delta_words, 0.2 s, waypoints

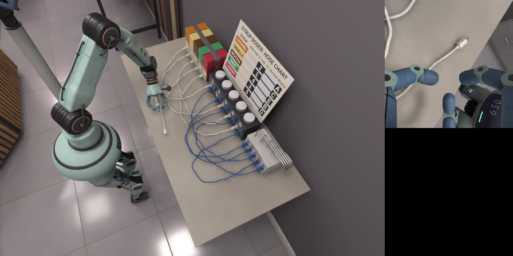R -191 1014 691, 17 76 -63, -76 -31 -58, 32, tips 0 -24 132, 21 12 132, -21 12 133. Base. Camera 1086, 0 87 49, 100 1 0

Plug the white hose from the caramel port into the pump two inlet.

R right 13 down 12 near 39 tipaway 1 cw 2 tipleft 1 open 1i500500500m499500500 B500500500
